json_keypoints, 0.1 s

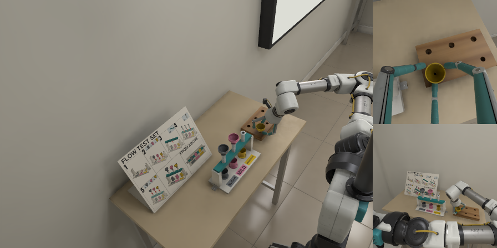R 471 -379 62, 44 -19 -88, -74 -63 -24, 51, tips 0 -32 199, 27 16 200, -28 16 199. Base. Camera 107 629 1133, 47 -54 -69, -82 -57 -11
{"arm": {"points": [417.7, -356.3, 166.5, 497.3, -357.1, 70.0, 444.8, -401.5, 53.0], "thumb": [0.0, -31.8, 199.4], "index": [27.3, 16.1, 199.6], "middle": [-27.9, 15.8, 199.5]}, "base": [0.0, 0.0, 0.000]}

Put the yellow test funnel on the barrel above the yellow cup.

{"arm": {"points": [417.7, -356.3, 166.6, 494.0, -359.8, 69.0, 448.0, -398.8, 54.2], "thumb": [0.0, -26.8, 199.4], "index": [23.3, 13.1, 199.6], "middle": [-23.9, 13.8, 199.5]}, "base": [0.0, 0.1, 0.000]}
